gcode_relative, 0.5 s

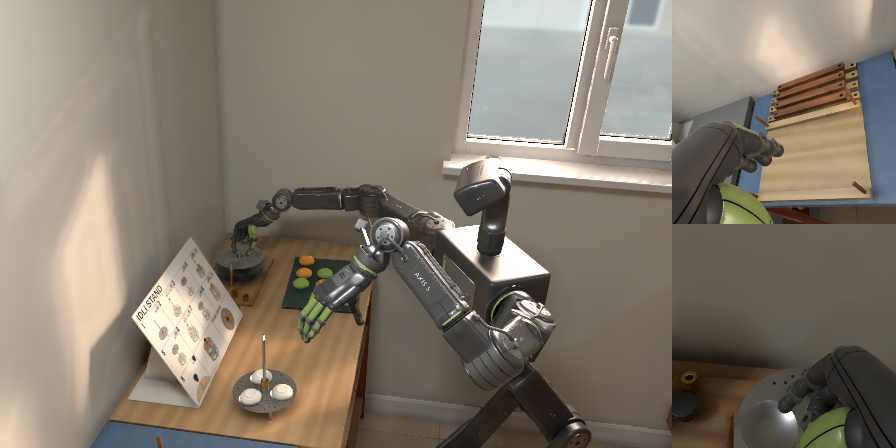R 511 -678 122, 30 30 -90, 69 -72 -1, 22, tips 15 22 124, 15 73 126, 7 44 74, -10 41 66, -21 39 59. L 502 201 423, 0 0 -100, -100 0 0, 96, tips 15 12 123, 21 -106 124, 4 -106 125, -13 -107 122, -28 -104 102. Base. Camera 869 1217 1194, -30 -84 -45, -94 33 3

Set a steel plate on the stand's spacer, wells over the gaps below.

T1 G91 G1 X-2.7 Y-44.0 Z0.6 A-0.3 B0.1 C-2.5 S21.6
T2 G91 G1 X0.4 Y-0.1 Z-0.1
